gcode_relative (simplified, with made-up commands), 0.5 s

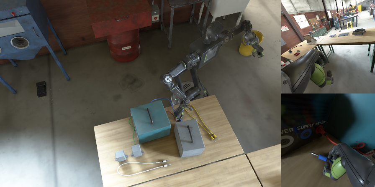R 324 -571 2, 27 -4 -96, -12 -99 1, 6, tips 17 31 106, 18 60 108, 6 43 74, -10 40 66, -21 39 60. L 400 299 337, 34 -24 -91, -91 -32 -26, 15, tips 17 -26 107, 17 -68 108, 6 -43 75, -10 -40 67, -21 -39 59. Base. Camera 874 -1317 2040, -43 26 -86, 60 80 -6

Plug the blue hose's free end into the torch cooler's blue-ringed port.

T1 G91 G1 X0.1 Y-0.3 Z0.1 A0.0 B0.0 C0.0 S0.0
T1 M100 (thumb) 0.0 5.8 0.2
T1 M100 (index) 1.9 -7.5 -0.6
T2 G91 G1 X0.0 Y0.0 Z0.0 A0.0 B0.0 C0.0 S15.0
